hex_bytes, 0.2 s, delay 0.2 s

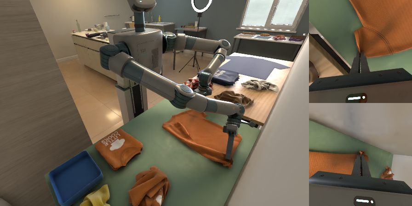R 365 676 452, -28 68 -68, -49 -71 -51, 3. L 330 681 892, 0 100 0, -95 0 -31, 4. Base. Camera 699, -2 57 82, 100 4 0

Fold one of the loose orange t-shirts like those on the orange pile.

7FC7FF7FA7F48017FFDFF800800800800800800F36800800800
